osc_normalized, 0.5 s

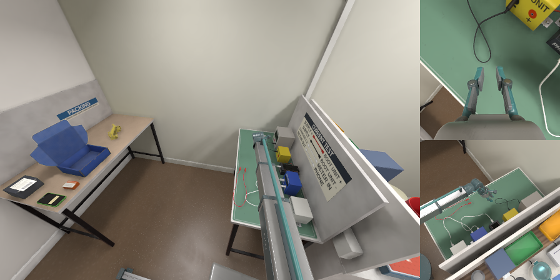R 946 50 94, 42 -22 -88, -64 -76 -12, 25. Base. Camera 37 195 877, 74 23 -63, 29 -96 0

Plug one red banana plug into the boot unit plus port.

[-0.587, 0.292, -0.008, -0.081, 0.006, 0.534, 0.48, 0.000, 0.000, 0.000]
